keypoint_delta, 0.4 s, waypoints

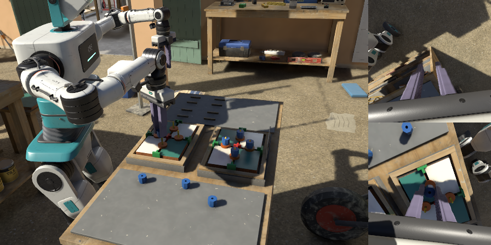R -107 556 953, 0 100 0, -66 0 76, 24. L -116 533 1564, 0 100 0, 63 0 78, 29. Camera 659, -2 48 88, 100 4 0

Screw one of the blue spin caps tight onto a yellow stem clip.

R503505505485500520515500483 L500500500500500500500500500
